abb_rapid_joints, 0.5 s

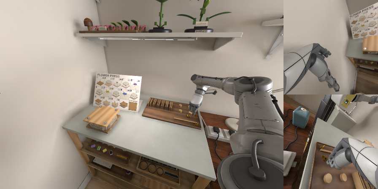R joints 64 85 -82 59 137 -97 -128, 479 -652 52, 0 0 -100, -35 94 0, 0, tips 18 45 133, 18 57 135, 7 48 68, -11 46 60. L joints 101 84 -71 97 -89 79 -142, 604 300 379, 0 0 -100, -100 0 0, 104, tips 9 10 133, 25 -112 135, 6 -113 135, -11 -113 131. Torso joints 685. Base. Head -27 30. Camera 136 -42 558, 77 -39 -51, -45 -89 0
T_ROB_R: MoveAbsJ [63.9,85.0,-81.9,59.1,137.3,-97.2,-127.5], vmax, fine, tool0;
T_ROB_R: g_MoveTo 0.0;
T_ROB_R: Set_thumb [17.7,45.0,133.5];
T_ROB_R: Set_index [18.1,57.5,135.1];
T_ROB_R: Set_middle [6.8,48.3,67.9];
T_ROB_R: Set_ring [-10.8,46.2,60.3];
T_ROB_L: MoveAbsJ [101.3,83.7,-70.6,96.6,-89.0,79.3,-142.4], vmax, fine, tool0;
T_ROB_L: g_MoveTo 103.7;
T_ROB_L: Set_thumb [8.8,9.9,133.1];
T_ROB_L: Set_index [24.9,-112.5,134.8];
T_ROB_L: Set_middle [6.5,-112.6,135.3];
T_ROB_L: Set_ring [-11.4,-113.3,131.3];
Set_torso [684.8];
Set_base [0.0,0.0,0.0];
Set_head [-26.7,30.2];

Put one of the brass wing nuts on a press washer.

T_ROB_R: MoveAbsJ [64.8,85.7,-81.3,59.5,137.2,-98.4,-126.6], vmax, fine, tool0;
T_ROB_R: Set_thumb [21.7,83.0,111.5];
T_ROB_R: Set_index [26.1,18.4,110.0];
T_ROB_R: Set_middle [6.8,48.2,67.6];
T_ROB_R: Set_ring [-10.8,45.4,60.9];
